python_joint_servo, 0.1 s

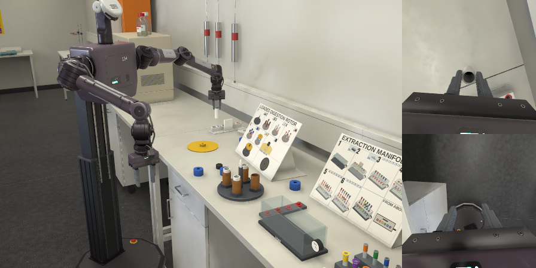R joints 98 40 -125 75 -62 13 -31, 556 -302 143, 0 0 -100, -37 -93 0, 53. L joints 49 87 -105 33 -48 28 -2, 131 852 119, -14 21 -97, 83 56 0, 28. Torso joints 930. Base. Camera 1566 -1316 810, -56 77 -32, 81 58 -2
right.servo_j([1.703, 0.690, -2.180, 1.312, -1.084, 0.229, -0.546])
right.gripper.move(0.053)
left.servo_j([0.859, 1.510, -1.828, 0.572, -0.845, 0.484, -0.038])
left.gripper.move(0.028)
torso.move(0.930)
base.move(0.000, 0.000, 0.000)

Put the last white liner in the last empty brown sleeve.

right.servo_j([1.703, 0.689, -2.180, 1.311, -1.084, 0.230, -0.547])
left.servo_j([1.055, 1.660, -1.698, 0.772, -1.051, 0.245, -0.251])
left.gripper.move(0.000)
base.move(0.000, 0.000, 0.001)
